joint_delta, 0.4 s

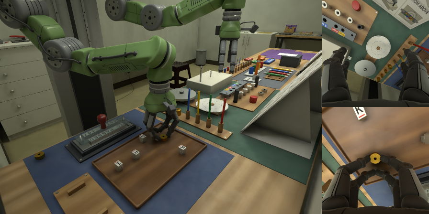R joints -33 8 22 69 138 122 -84, 458 42 825, 0 0 -100, -27 -96 0, 19, tips 18 -17 146, 18 18 147, -18 6 142, -18 -6 142. L joints 23 -15 80 49 119 149 -140, 466 364 995, 0 0 -100, 57 -82 0, 126, tips 18 74 147, 18 -74 147, -18 -74 147, -18 74 147. Torso joints 776. Base. Camera 842 -270 1172, -69 57 -45, 65 76 -3

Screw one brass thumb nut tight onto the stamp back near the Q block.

R500500500500500500500484t500521491i500467484m500483491r500517491 B500500500
